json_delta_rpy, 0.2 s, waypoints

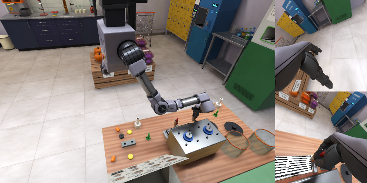R 529 -352 205, 0 -1 -100, 55 84 -1, 31, tips 16 23 124, 22 69 125, 5 69 125, -12 43 56, -28 40 51. L 340 340 292, 0 0 -100, -87 -50 0, 96, tips 15 12 123, 26 -105 124, 5 -106 125, -16 -106 122, -40 -102 103. Base. Camera -174 -871 1038, 28 72 -64, 94 -34 3

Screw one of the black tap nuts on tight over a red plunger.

{"right": {"position": {"x": 0.3, "y": 0.4, "z": -3.0}, "rotation": {"roll": 0.2, "pitch": -0.2, "yaw": -27.3}, "grip": 0.17, "thumb": {"thumb_x": 1.5, "thumb_y": 22.4, "thumb_z": -6.5}, "index": {"index_x": -1.0, "index_y": -11.6, "index_z": -3.0}, "middle": {"middle_x": 0.0, "middle_y": -11.6, "middle_z": -4.0}, "ring": {"ring_x": 0.1, "ring_y": 0.2, "ring_z": 0.0}, "little": {"little_x": 0.4, "little_y": -0.8, "little_z": -0.1}}, "left": {"position": {"x": -0.4, "y": 0.1, "z": 0.5}, "rotation": {"roll": 0.1, "pitch": 0.0, "yaw": -0.4}}, "base": {"forward": 0.4, "left": 0.4, "turn_left": 0.0}}
